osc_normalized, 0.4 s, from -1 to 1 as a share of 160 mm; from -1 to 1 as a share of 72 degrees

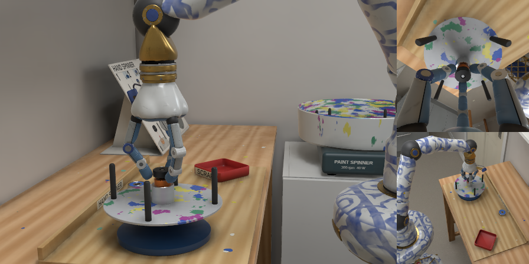R 543 140 126, 0 0 -100, -99 -14 0, 33, tips 0 -23 147, 21 12 147, -23 13 147. Camera 436 918 351, 6 -98 -20, -100 -5 -2

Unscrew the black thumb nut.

[0.000, 0.000, 0.000, 0.000, 0.000, 0.000, 0.86, 0.000, 0.148, -0.066, -0.171, -0.102, -0.103, 0.165, -0.095, -0.098]
